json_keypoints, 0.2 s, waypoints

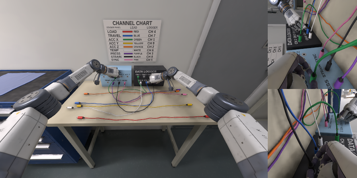R 822 -159 42, 72 3 -69, -5 100 0, 3, tips 20 33 107, 18 57 109, 6 45 63, -10 43 56, -22 42 51. L 820 152 97, 74 0 -68, 0 100 0, 3, tips 19 -33 107, 18 -58 109, 6 -45 63, -10 -43 56, -22 -42 51. Base. Head 0 34. Camera 138 0 432, 83 0 -55, 0 -100 0
{"right": {"points": [735.0, -162.6, 124.7, 822.4, -170.0, 42.0, 821.4, -147.0, 42.0], "thumb": [19.6, 33.0, 106.9], "index": [18.3, 57.4, 108.8], "middle": [6.4, 44.8, 62.5], "ring": [-9.9, 43.2, 55.9], "little": [-21.7, 41.7, 51.0]}, "left": {"points": [732.1, 152.0, 178.2, 820.5, 163.8, 97.0, 820.5, 140.7, 97.0], "thumb": [19.0, -33.1, 106.7], "index": [18.2, -57.8, 108.8], "middle": [6.4, -44.7, 62.7], "ring": [-10.3, -43.2, 55.8], "little": [-21.5, -41.8, 50.6]}, "base": [0.0, 0.0, 0.000], "head": [0.000, 0.588]}

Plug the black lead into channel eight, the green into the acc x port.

{"right": {"points": [734.4, -162.6, 126.2, 822.1, -173.6, 43.5, 820.7, -143.5, 43.6], "thumb": [19.6, 26.4, 107.4], "index": [17.2, 64.0, 108.3], "middle": [6.4, 44.3, 64.0], "ring": [-9.9, 42.8, 56.7], "little": [-21.2, 41.6, 51.6]}, "left": {"points": [731.2, 152.0, 180.8, 819.4, 167.3, 99.5, 819.5, 137.3, 99.5], "thumb": [18.5, -27.0, 106.7], "index": [17.7, -64.5, 108.3], "middle": [6.4, -44.2, 64.2], "ring": [-10.4, -42.9, 56.7], "little": [-21.1, -41.8, 50.7]}, "base": [0.0, -0.2, 0.000], "head": [0.003, 0.590]}
